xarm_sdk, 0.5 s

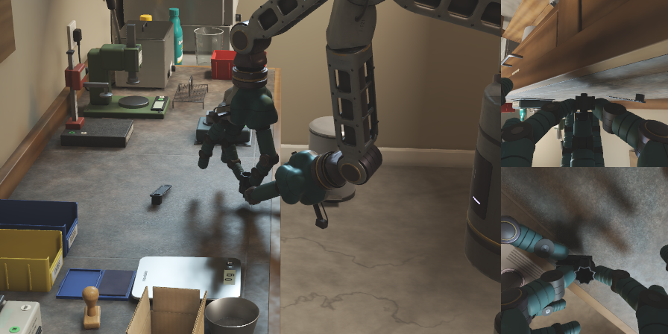R 713 -110 79, 0 0 -100, 70 -71 1, 26, tips 0 -29 231, 37 129 230, 0 26 234, -37 125 232. L 679 -71 45, 62 -60 -51, 70 71 1, 20, tips 0 26 231, 37 -124 232, 0 -22 234, -37 -124 232. Camera 656 1803 910, 2 -92 -39, -100 -3 2
right.set_servo_cartesian([713.0, -109.9, 78.7, 179.7, 0.0, 44.5])
right.set_gripper_position(111)
right.move_thumb(0.0, -28.9, 231.1)
right.move_index(36.8, 129.4, 229.9)
right.move_middle(0.0, 25.8, 234.0)
right.move_ring(-36.8, 124.6, 232.0)
left.set_servo_cartesian([679.4, -71.2, 44.7, 178.4, 59.6, 134.0])
left.set_gripper_position(83)
left.move_thumb(0.0, 25.6, 231.1)
left.move_index(36.8, -124.1, 231.8)
left.move_middle(0.0, -22.4, 234.0)
left.move_ring(-36.8, -124.0, 232.5)

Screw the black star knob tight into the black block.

right.set_servo_cartesian([712.7, -106.0, 76.8, 179.9, -0.1, -11.6])
right.set_gripper_position(49)
right.move_thumb(0.0, -20.5, 228.3)
right.move_index(36.9, 123.7, 231.9)
right.move_middle(0.0, 11.4, 229.3)
right.move_ring(-36.9, 124.6, 231.9)
left.set_servo_cartesian([680.4, -71.9, 44.9, 178.4, 59.7, 134.1])
left.set_gripper_position(18)
left.move_thumb(0.0, 9.1, 224.8)
left.move_index(36.9, -123.7, 232.3)
left.move_middle(0.0, 2.6, 223.9)
left.move_ring(-36.9, -123.9, 232.6)
